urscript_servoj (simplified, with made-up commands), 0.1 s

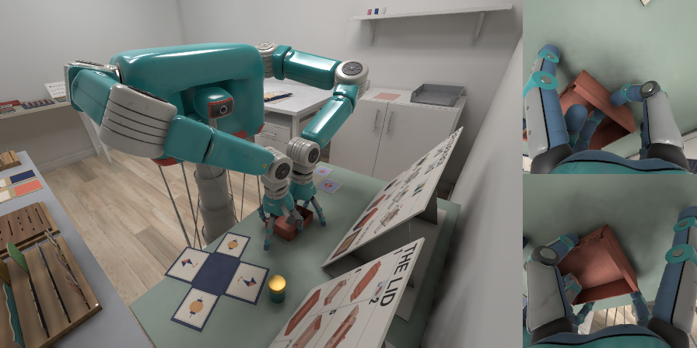R joints 90 20 -106 89 95 -49 -118, 387 6 27, -6 15 -99, -92 -38 0, 94, tips 0 -57 124, 92 0 112, 0 50 124, -92 0 112. L joints 79 33 -99 101 76 -63 7, 383 98 8, 1 0 -100, -15 99 0, 5, tips 0 9 109, 78 0 120, 0 -9 109, -77 0 121. Torso joints 458. Base. Camera 760 -350 508, -67 53 -52, 65 76 -5
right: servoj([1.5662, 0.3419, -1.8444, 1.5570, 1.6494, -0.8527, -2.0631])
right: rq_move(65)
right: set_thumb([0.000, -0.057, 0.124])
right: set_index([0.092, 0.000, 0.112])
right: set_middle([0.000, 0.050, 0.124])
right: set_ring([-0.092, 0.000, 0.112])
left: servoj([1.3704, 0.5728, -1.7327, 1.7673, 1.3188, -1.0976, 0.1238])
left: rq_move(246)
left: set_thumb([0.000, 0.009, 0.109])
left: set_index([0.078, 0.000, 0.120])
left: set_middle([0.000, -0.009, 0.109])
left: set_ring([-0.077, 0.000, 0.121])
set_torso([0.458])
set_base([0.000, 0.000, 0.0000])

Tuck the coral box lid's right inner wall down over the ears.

right: servoj([1.5857, 0.2899, -1.8530, 1.5066, 1.6592, -0.9057, -2.0519])
right: rq_move(42)
right: set_thumb([0.000, -0.059, 0.123])
right: set_index([0.096, 0.000, 0.109])
right: set_middle([0.000, 0.059, 0.123])
right: set_ring([-0.096, 0.000, 0.108])
left: servoj([1.3647, 0.5711, -1.7367, 1.7622, 1.3148, -1.0935, 0.1220])
left: rq_move(255)
left: set_thumb([0.000, 0.002, 0.105])
left: set_index([0.075, 0.000, 0.121])
left: set_middle([0.000, 0.005, 0.099])
left: set_ring([-0.075, 0.000, 0.122])
set_base([0.000, 0.000, -0.0005])
